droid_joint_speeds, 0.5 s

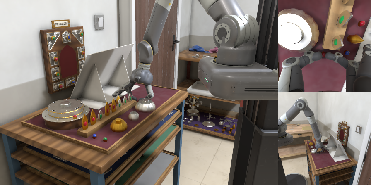R joints 61 43 16 122 -3 13 -34, 411 -299 21, 19 6 -98, 93 -34 16, 8, tips 0 -19 158, 30 118 162, 0 12 160, -30 118 162. Torso joints 863. Base. Camera 380 871 486, 2 -94 -34, -100 -2 0

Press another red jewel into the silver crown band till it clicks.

[0.01, -0.04, 0.01, 0.01, 0.00, 0.03, -0.01, 1.00, 0.000, 0.002, 0.000, 0.000, -0.022, 0.015, 0.000, -0.006, -0.004, 0.000, -0.022, 0.014, 0.000, 0.000, 0.000, 0.000]
